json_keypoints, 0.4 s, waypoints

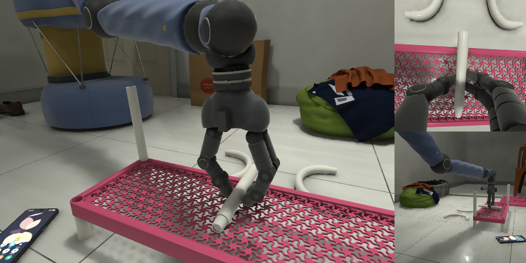R 968 -554 105, 7 2 -100, 100 -1 7, 21, tips 0 -22 177, 15 22 178, -15 22 178. Camera 1091 -924 340, -45 83 -31, 88 47 -3
{"arm": {"points": [960.2, -556.2, 224.3, 947.9, -553.5, 103.2, 989.1, -553.8, 106.0], "thumb": [0.0, -21.6, 176.7], "index": [15.2, 22.1, 178.1], "middle": [-15.2, 22.2, 178.1]}}

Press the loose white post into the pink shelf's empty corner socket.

{"arm": {"points": [959.8, -556.1, 223.2, 957.0, -553.4, 102.7, 979.5, -553.6, 104.3], "thumb": [0.0, -6.8, 170.6], "index": [15.2, 10.4, 174.0], "middle": [-15.2, 10.5, 174.0]}}
